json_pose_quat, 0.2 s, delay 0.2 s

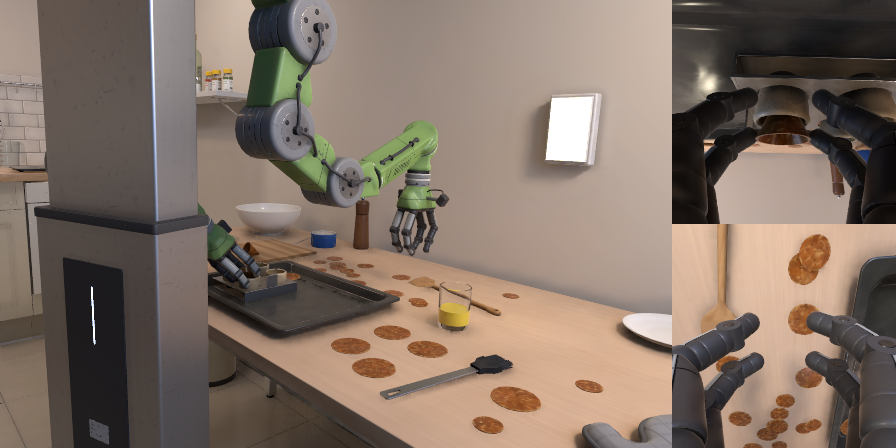R 472 -299 120, 0 1 -100, -93 36 0, 36, tips 19 -26 147, 18 25 147, -18 26 147, -18 -26 147. L 233 26 54, 61 -24 -76, 36 93 0, 41, tips 18 29 147, 18 -28 146, -18 -30 146, -18 30 146. Base. Camera -678 -685 372, 87 45 -17, 47 -88 3
{"right": {"position": [0.472, -0.299, 0.120], "rotation": [0.002, -0.565, 0.825, 0.004], "gripper": 0.036, "thumb": [0.019, -0.026, 0.147], "index": [0.018, 0.025, 0.147], "middle": [-0.018, 0.026, 0.147], "ring": [-0.018, -0.026, 0.147]}, "left": {"position": [0.233, 0.026, 0.054], "rotation": [0.341, 0.172, 0.922, -0.066], "gripper": 0.041, "thumb": [0.018, 0.029, 0.147], "index": [0.018, -0.028, 0.146], "middle": [-0.018, -0.030, 0.146], "ring": [-0.018, 0.030, 0.146]}, "base": [0.000, 0.000, 0.000]}

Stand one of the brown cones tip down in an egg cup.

{"right": {"thumb": [0.019, -0.026, 0.146], "index": [0.018, 0.026, 0.147], "ring": [-0.018, -0.025, 0.146]}, "left": {"position": [0.233, 0.026, 0.051], "rotation": [0.341, 0.173, 0.922, -0.067], "gripper": 0.053, "thumb": [0.018, 0.034, 0.147], "index": [0.018, -0.034, 0.146], "middle": [-0.018, -0.034, 0.147], "ring": [-0.018, 0.034, 0.146]}}
